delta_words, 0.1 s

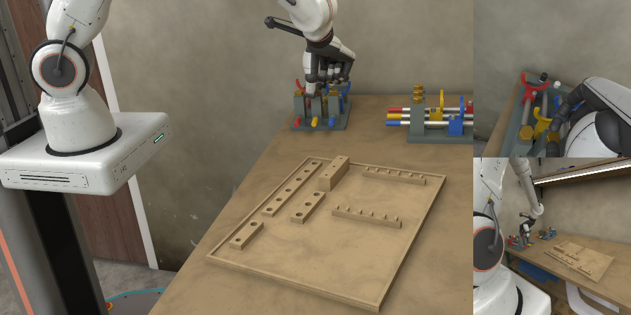R 153 448 1281, -17 98 10, 55 1 83, 5, tips 20 48 154, 27 83 157, 9 64 90, -14 61 80, -31 60 72. Base. Camera 541, -6 42 90, 99 13 0

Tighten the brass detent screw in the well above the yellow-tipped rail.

R away 1 tipaway 0 close 1t499499500i499501500m500500500r500500500l501500500 B500500500
